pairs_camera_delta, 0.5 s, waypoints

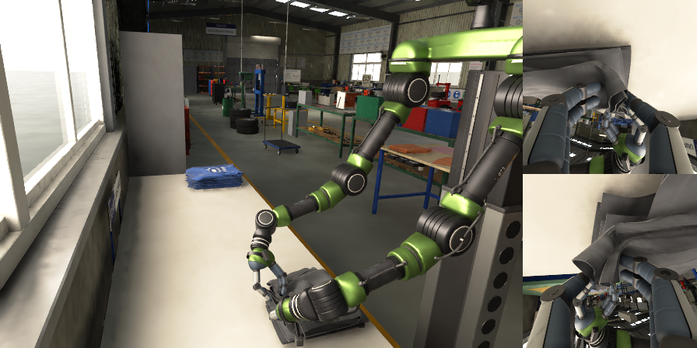R 43 378 1097, 39 87 -30, 83 -19 52, 28, tips 0 -24 146, 12 22 147, -12 22 147. L 80 409 994, -2 51 86, -100 4 -4, 28, tips 0 24 146, 12 -21 147, -12 -22 147. Base. Camera 746, 3 -96 -28

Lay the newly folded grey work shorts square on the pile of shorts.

R: position x=-8 y=-4 z=-5 rotation rx=-1.6 ry=-1.4 rz=+4.4 grip=+18 thumb thumb_x=+0 thumb_y=-8 thumb_z=-1 index index_x=+0 index_y=+9 index_z=-1 middle middle_x=+0 middle_y=+9 middle_z=-1 | L: position x=-9 y=-4 z=-3 rotation rx=-1.7 ry=-1.3 rz=+4.3 grip=+18 thumb thumb_x=+0 thumb_y=+8 thumb_z=+0 index index_x=+0 index_y=-8 index_z=+0 middle middle_x=+0 middle_y=-8 middle_z=+0 | base forward=+0 left=+0 turn_left=+0.0
